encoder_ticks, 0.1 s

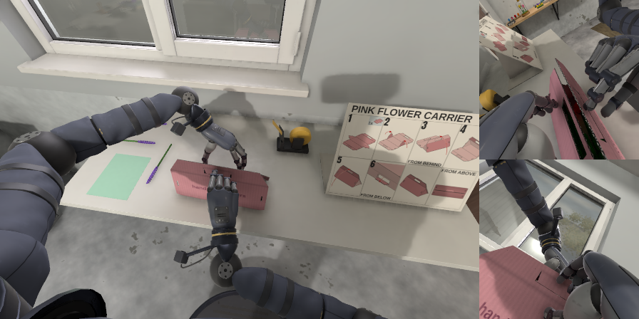R joints 13 7 -75 101 -90 -62 90, 433 120 889, 91 21 -35, 34 8 94, 24, tips 15 19 124, 15 74 126, 7 43 74, -10 40 66, -21 39 60. L joints 71 39 -78 84 110 -72 -51, 509 117 868, -19 1 -98, 3 100 1, 96, tips 16 11 122, 21 -106 124, 4 -106 125, -12 -107 122, -28 -104 102. Torso joints 658. Base. Head 8 50. Camera 126 11 1365, 64 9 -77, 14 -99 0
2192,2125,1194,3200,1020,1338,3067,24,15,19,124,15,74,126,7,43,74,-10,40,66,-21,39,60,2852,2491,1162,2998,3305,1229,1469,96,16,11,122,21,-106,124,4,-106,125,-12,-107,122,-28,-104,102,658,0,0,2048,2139,2617

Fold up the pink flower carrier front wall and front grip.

2216,2114,1199,3146,993,1333,3123,25,15,20,124,15,75,125,7,43,74,-10,41,65,-21,39,59,2851,2491,1162,2999,3305,1230,1469,96,17,9,123,21,-106,124,4,-105,125,-12,-107,122,-28,-104,102,658,0,0,2048,2139,2617
